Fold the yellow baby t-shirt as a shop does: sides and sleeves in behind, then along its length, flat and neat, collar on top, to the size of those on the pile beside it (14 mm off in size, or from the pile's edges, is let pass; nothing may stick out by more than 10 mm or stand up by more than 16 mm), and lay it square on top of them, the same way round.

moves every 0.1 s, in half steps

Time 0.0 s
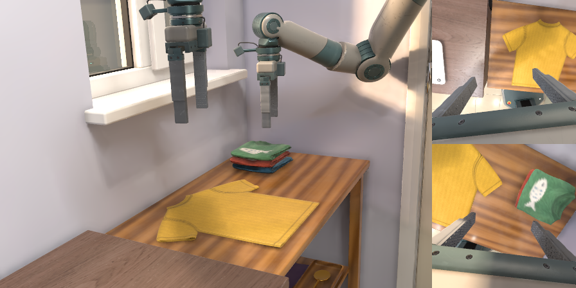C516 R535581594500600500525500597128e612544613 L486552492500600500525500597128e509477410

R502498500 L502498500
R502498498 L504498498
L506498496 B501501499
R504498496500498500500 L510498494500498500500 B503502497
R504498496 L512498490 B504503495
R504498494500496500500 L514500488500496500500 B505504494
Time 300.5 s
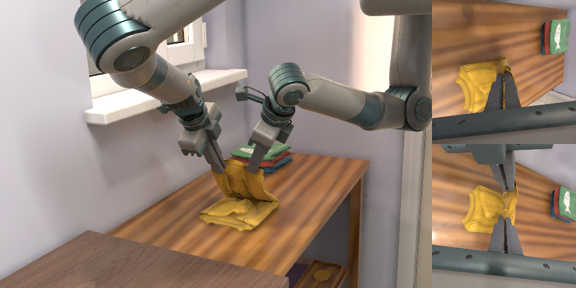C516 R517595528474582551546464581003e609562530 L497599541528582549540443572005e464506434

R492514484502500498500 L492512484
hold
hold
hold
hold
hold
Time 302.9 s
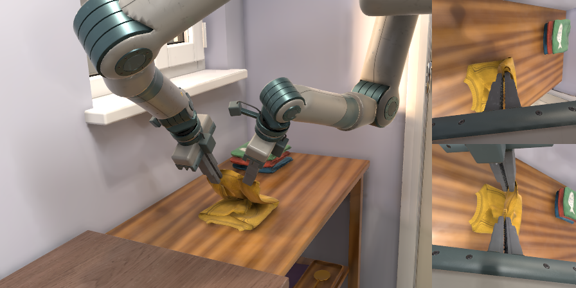C516 R514601523476581554546460580003e593561542 L495603536530579553539439569005e466507428

R489524476 L487530472508500496500
L493522480
R500504496500498500500
hold
hold
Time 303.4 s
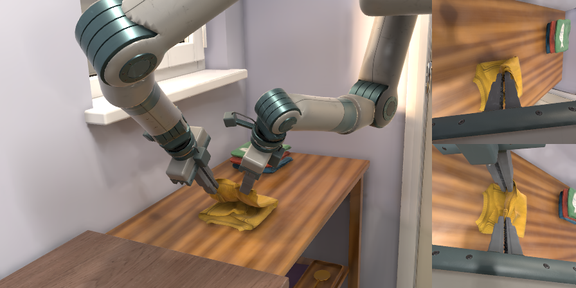C516 R512604520477580555545458579003e591560539 L493608532532576556537435567005e467509424

hold
L502498500
Re490496506
Re475494521
Re461490537
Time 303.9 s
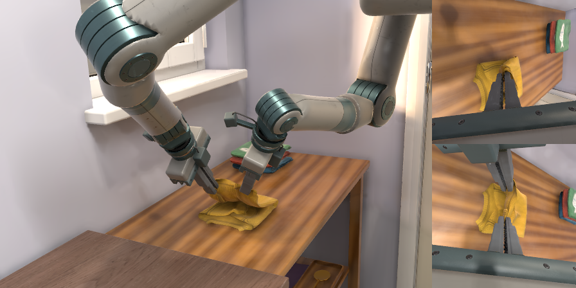C516 R512604520477580555545458579003e590560540 L493608532531576556537436567005e467509424

Re453488545
Re459488535
hold
hold
hold
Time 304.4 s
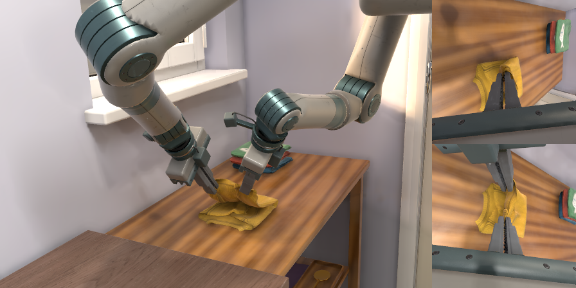C516 R512604520477580555545458579003e584558546 L493608532532576556537436567005e467509424

hold
R500504498498500502500 L502502498502500500500
R498510494496500504500 L500506496502500498500
R496518490492500504500 L498510492
R496522488490500506500 L496514490502500498500
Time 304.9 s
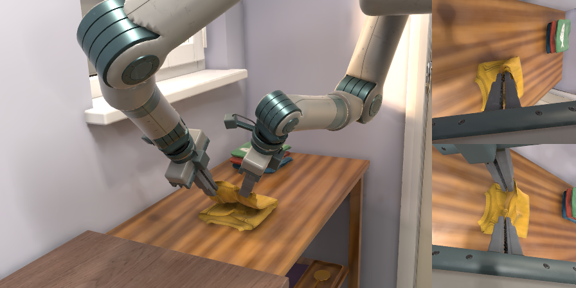C516 R511606519476581553545461580003e585558546 L492609531532576557537435566005e468510423

R496526488490500506500 L496516490
R496528486490500506500 L496520490504500500500
R494530486 L498522490504500500500
R494530488 L498524490
R496530488 L498522494502500498500
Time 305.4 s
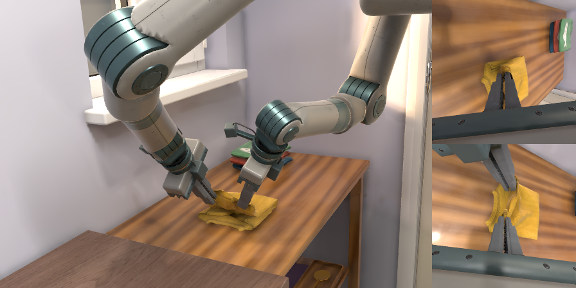C516 R510612517474583549546466582003e586559545 L491613529533574558537433565005e471513421

R498526490 L498522494502500498500
R498524490 L500522496
R498522492 L500520496
R500518494502500500500e490498496 L502518498
R500514496 L502512500502498500500
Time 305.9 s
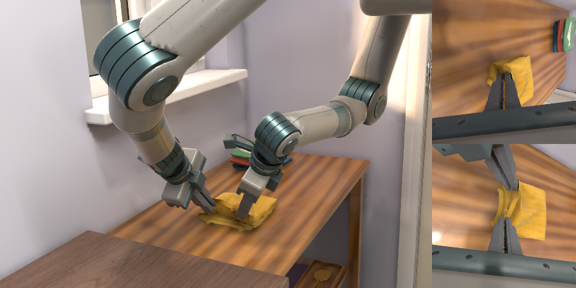C516 R509617515474583549546466582003e586559543 L491618528533573559536432564005e473517421

L502508500
hold
hold
hold
R502498500500500500510 L502498500500500500508
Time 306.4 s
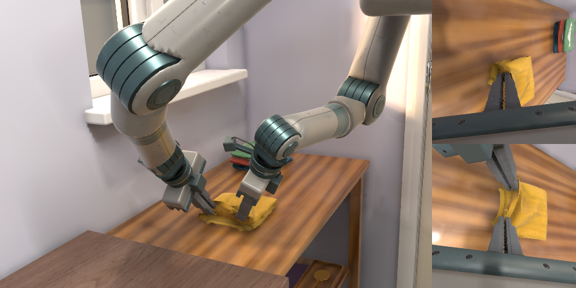C516 R509618514474583550546466582006e585559542 L490619528533573560535432564005e474519420

R502498500500500500509 L502496500
L502496498
R502498498 L502496498
R500498496498500502500 L500496496
L500496496
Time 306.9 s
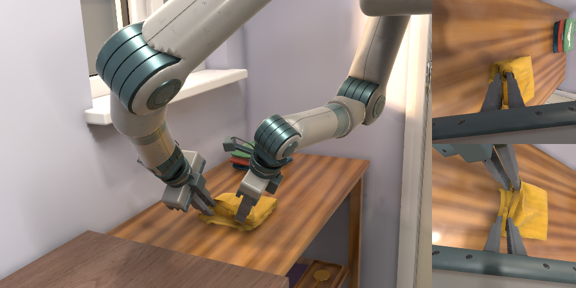C516 R509618514474583549546466582012e585559542 L490619528533573560535431564013e474519420

R498498496496500502500 L500496494
R498498496 L500498494
R498498492496500502500 L498498492498500502500
R496500490494500504500 L496498490
R496500488492500506500 L494496488496500502500
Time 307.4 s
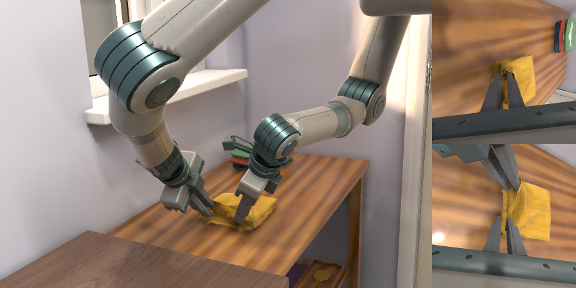C516 R508618513473584547547469583012e585559542 L489619526533573559536432564013e474518419

R494500486492500506500 L494496486496500502500
R494498486492500506500 L492496484494502502500
R492498484490500506500 L492498484494502504500
R492498484490500506500 L492498484
R494498484490500506500 L492498484496500504500
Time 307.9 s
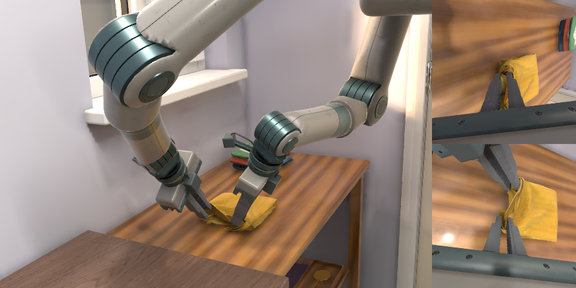C516 R506618509470586542548476584012e586559542 L488619523532576557537435566013e473515418

R492498484490500506500 L493498482494500504500
R492498484490500506500 L491496482494500504500
R492498484490500506500 L493496482494500504500
R494498486490500506500 L492496484494500504500e488480502
R494496486490500506500 L494494484492500504500
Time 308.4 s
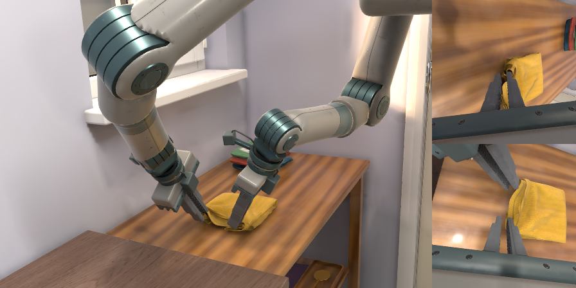C516 R504618506466587535549484586012e588559542 L485618519530579553539439569013e471512417

R496492488492498506500 L494490486492500506500
R496484488492498506500 L494486486490500506500
R498478490492500506500 L494478486490500506500
R500470490492500504500 L496472486488500506500
R500464490494500504500 L494466488488500506500
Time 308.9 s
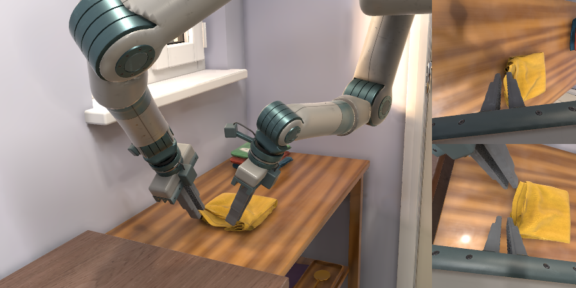C516 R503615504463588530549491587012e589560543 L484615516527583548541444572013e468506417

R502458490494500504500e496500506 L496462488488500506500
R504458490 L496460490488500506500
R504468494496500502500 L498470494492500506500
hold
hold
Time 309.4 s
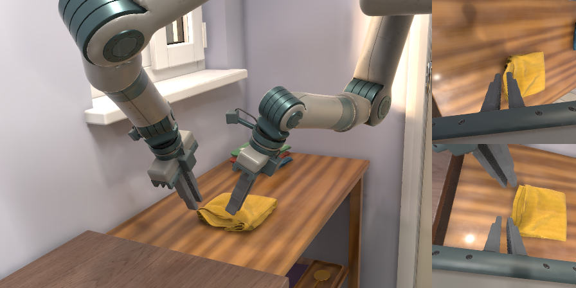C516 R504609502462588527549494587012e589560543 L482609514524587543543451576013e465501416

hold
hold
R506496506500500502500 L508496506498500502500
R510494514500500502503 L512492512496500504503
R513492522498500504500 L517490521494500506500
R517492528 L519490527492498506500
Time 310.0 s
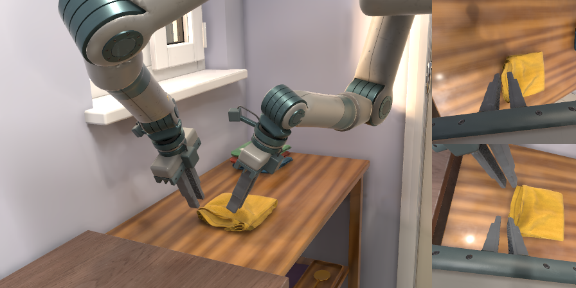C516 R504608503461588527549495587015e590560545 L483608515522588541544453577016e465501418

R519492533498500504500 L521490533492498508500
R521492535498500504503 L521490533490498510503
R523492537498500504500 L525488537490498510500
R525492539498500504500e525504543 L525490539488498512500
R527492543496500504500e527502549 L527492541488498512500
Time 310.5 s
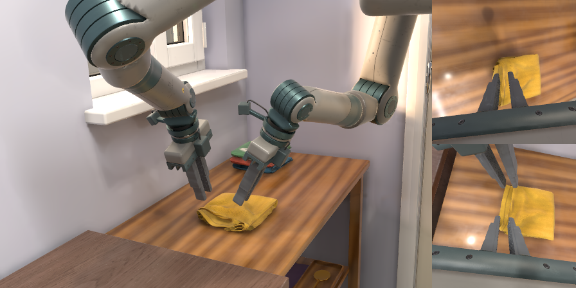C516 R509606511458587525549498587018e596561552 L488607523516593534545463581019e464503426

R527494547496500504504 L529492543486498514504
R527496549496500504500 L531494545486500514500
R529498549496500506500 L533494547484500514500e500510588
R531498551 L533496549484500516500e503508596
R531498551496500506505 L533496551482498515504
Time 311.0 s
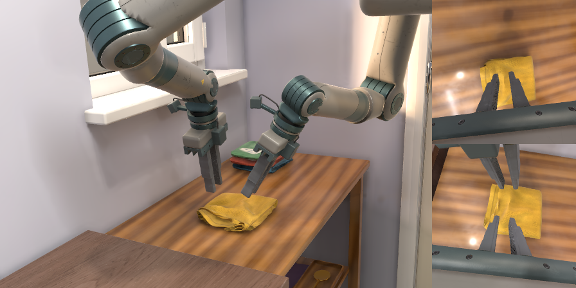C516 R514606521455587522549502587027e604562563 L494606533506597524548476585027e464506442

R532500555496500506500 L535500553479498517500
R534506559494502508500 L536504557477498519500
R536510563494502508500e556488570 L540510561477500521500
R536514565494500508504 L542514563475500523504
R534516563494500508500 L540518561475500521500
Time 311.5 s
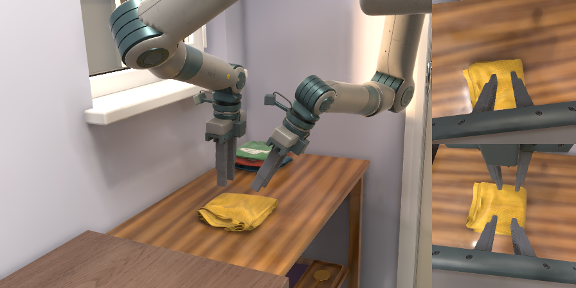C516 R521608534451585519549509587031e615560576 L501608545492599508549497587031e469509467

R532518557494500508500 L538520555475500521500
R529520549494500506500 L533520547479500517500
R523522539496500506500 L527520539484500516500
R515522526 L517520524
R510522514 L512522514
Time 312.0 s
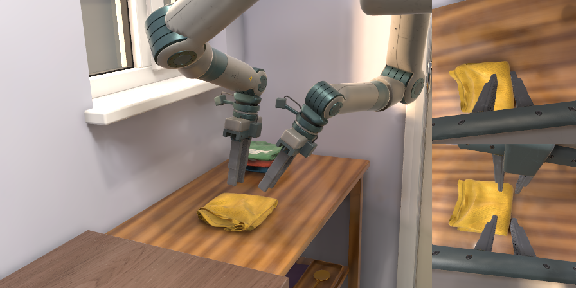C516 R526612543448584516549513586031e625556586 L507612554482598495548513587031e480512489

R506520506 L506522506
R502520502e500498508 L504522502
R502520500 L502522500
R502520500 L502522500
R502520500 L502520500
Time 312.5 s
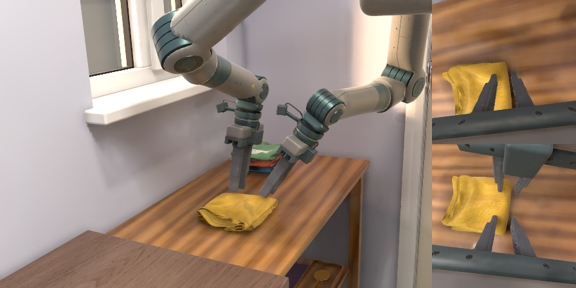C516 R526617544448584516549513586031e627556587 L508618555482598495548513587031e483515490

R502520498 L502520500
R502518500 L502520498
R502518498 L502520498
R500516498 L500518498
R500516498 L500516498
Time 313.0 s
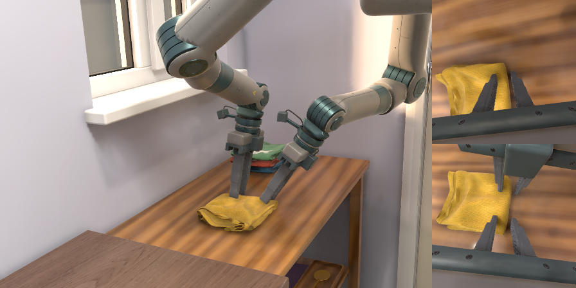C516 R526621544448584516549513586031e627556586 L508622555482598495548513587031e485517491

R500512498 L500514498
R500510498 L500512498
hold
hold
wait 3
Re506502494
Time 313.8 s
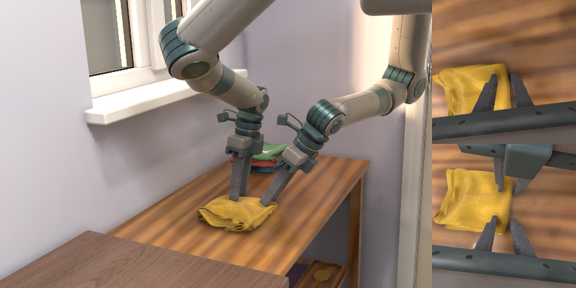C516 R526623544448584516549514586031e627556585 L508624555482598495548513587031e486518491

Re523508473
Re537514449
R502500498500500500500e548516431
Re548516423
Re546514417
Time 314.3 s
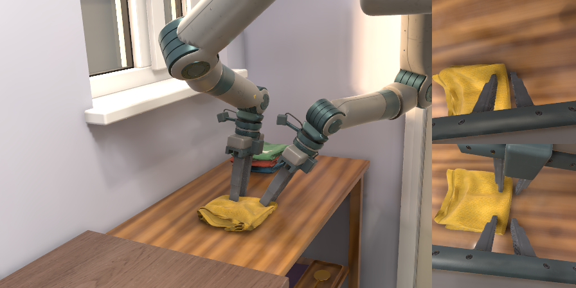C516 R526623544448584516548514586031e634558576 L508624555482598495548513587031e486518491

Re540512419
hold
hold
hold
L502500500
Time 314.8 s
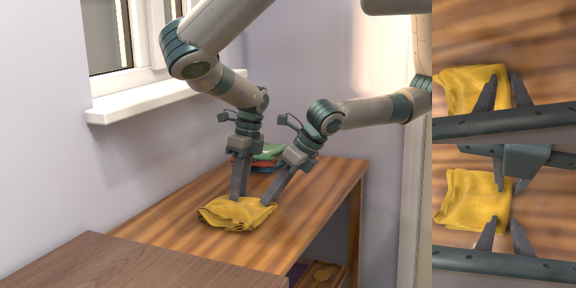C516 R526623544448584516549514586031e640560566 L508624555482598495548513587031e486518491

hold
hold
hold
L500500498
R500500498500500500497 L500500496500500500497
R500500496 L498500494
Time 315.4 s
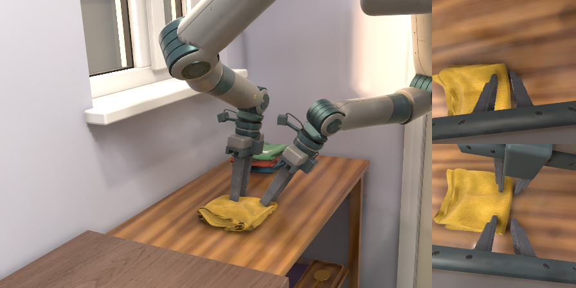C516 R526623544448584516549514586028e640560566 L508624555482598495548513587028e486518491

R498500494500500500497 L498500494500500500497
R498500492 L498498492
R498500492500500500497 L498498494500500500496
R498498492 L496498492
R498498494500500500495 L496500494500500500497
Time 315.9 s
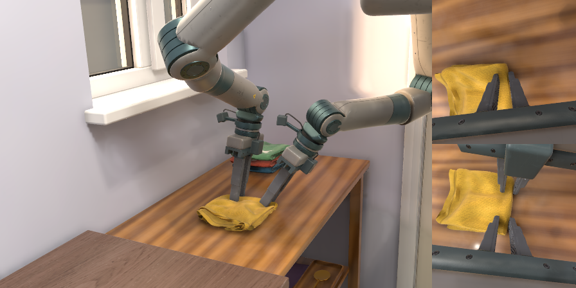C516 R526623543448584516549514586022e639560565 L507624554481598495548514586021e486518490

R498498494 L496500492
R498500494500500500497 L498500494500500500496
R498500494 L496500492
R498500494500500500496 L496500492500500502496
R498498494 L496500492
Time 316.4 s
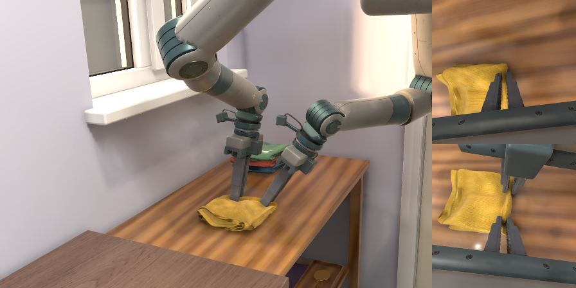C516 R525623542447584516549514586011e639560564 L507623553482598495548514586011e485518490

R498498494 L496500492
L496500494500500500500
hold
hold
R500500498502500500497 L500500498500500500497
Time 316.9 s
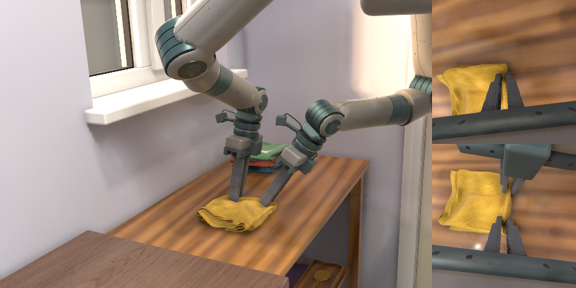C516 R525622541448584516549514586011e638561564 L506624552481598495548514586011e485518489

hold
R500500498
hold
L500500500500500500495
hold
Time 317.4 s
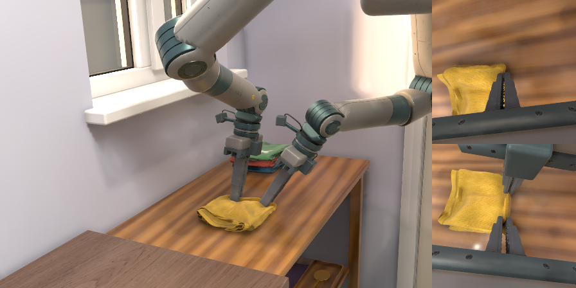C516 R525622541448584516549514586008e638561563 L507624552481598495549514586003e485518489

hold
hold
hold
hold
hold
hold
hold
hold
hold
hold
hold
hold
hold
hold
hold
hold
hold
hold
hold
hold
L500498498
hold
hold
L500500498
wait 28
R500496498500500498500 L500496498502500500500
R500492496 L498492496
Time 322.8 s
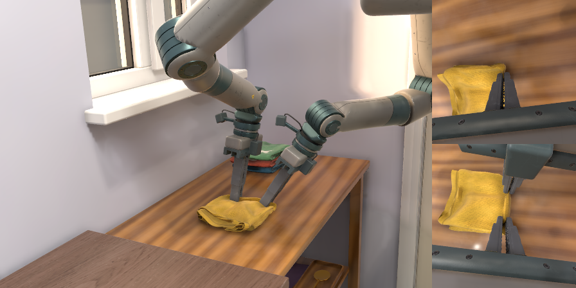C516 R525622541448584516549514586008e638561563 L506623552481598495549514586003e485518489

R498488496502500498500 L498488496
R498486494 L498484496502500498500
R496482494504500498500 L498482496504500498500
R498478494 L498478494504500498500
R498476496504500498500 L498476494506500498500
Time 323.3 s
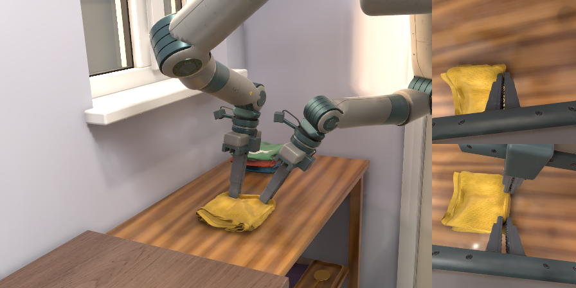C516 R524620541449584517549512586008e637561562 L506621552482598496549512587003e482516487

R498474496506500498500 L498474494
R498470496506500496500 L498470496506500496500
R498468496506500496500 L498468496506500496500
R498464498508500496500 L496464498508500494500
R498462498508500496500 L498462498508500494500
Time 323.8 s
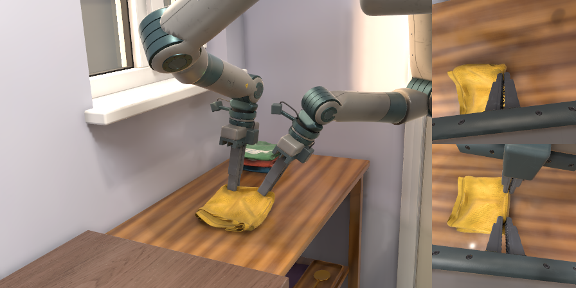C516 R524614540450584520549508587008e635562560 L505615551484599500549508587003e478513483

R498458498510500494500 L496458500508500494500
R498456500510500494500 L498456500510500494500
R498452502512500492500 L498452504512500494500
R496448504514502494500 L498448504514500494500
R496444506514502492500 L498444506514500494500
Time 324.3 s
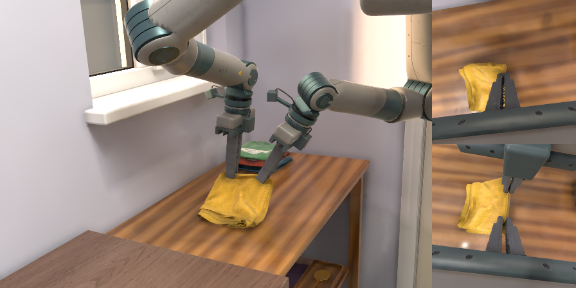C516 R523605541454585527549499587008e630563556 L504606552488599508549499587003e472509478

R496442508516500492500e458504489 L496442508516500492500
R496440510516500492500e454504493 L496440510516500492500
R498442512518500493500 L496442512516500492500
R496442514518500493500 L498442514516500492500
R498444514516500492500 L498444514516500492500
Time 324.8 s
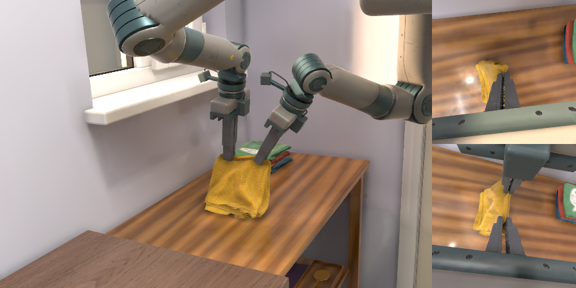C516 R522593543458583537549486586007e622564554 L503594554493598519549486586003e467504471

R497446520516500492500e465502481 L497446518516500492500
R501448524516500492500e477502467 L499448524516500492500
R503450530516500492500e487502458 L503450530516500492500
R505452536516500494500e493502458 L505452536516498494500
R507454540516500494500e495500460 L507454540516498494500
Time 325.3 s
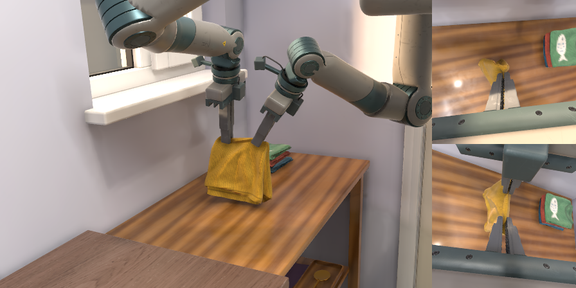C516 R521582548462581546547474584007e617564548 L503583559498595530547474584003e464500467

R509458544516500494500e497500464 L507456544516498494500
R509458546516500494500e497498464 L509458548514500494500
R509462546514500494500e499498466 L509462546514500494500
R509464544514500494500e501498464 L511464546512500494500
R509466544512500496500e501498464 L511468544512500494500
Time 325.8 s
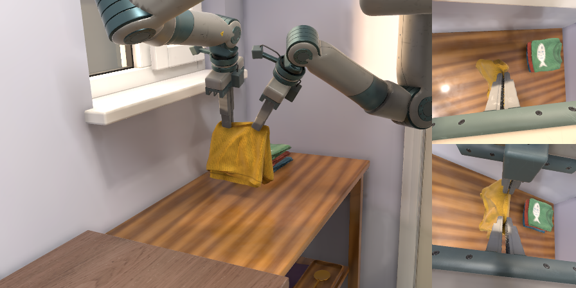C516 R523574557466577553545464582007e618564541 L504575568502592539546464581003e464499468

R509470540512500496500e503498462 L509470540512500496500
R509474538510502496500e501498462 L507474538512500496500
R509478532510500496500e501496466 L507476534510500496500
R507478528508500498500e501498474 L507480528508498496500
R505486518 L505486518
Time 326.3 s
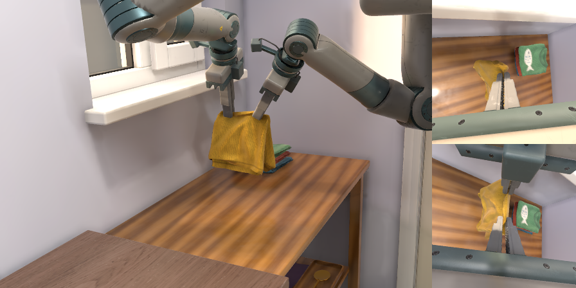C516 R524569565467574558544457579007e618563533 L505570576504589546544457579003e465498471

R506492510
hold
R502498500502500500500
hold
hold
